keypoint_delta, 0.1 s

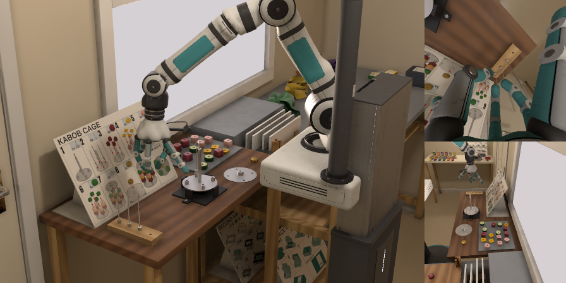R -180 857 1749, -7 99 -12, -75 -13 -65, 22, tips 0 -19 146, 112 -37 129, 11 16 146, -11 16 147, -111 -36 131. Base. Camera 1918, 0 41 91, 100 0 0

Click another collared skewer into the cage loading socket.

R471511446509499513512506522t500500500i500500500m500500500r500501500l498499498
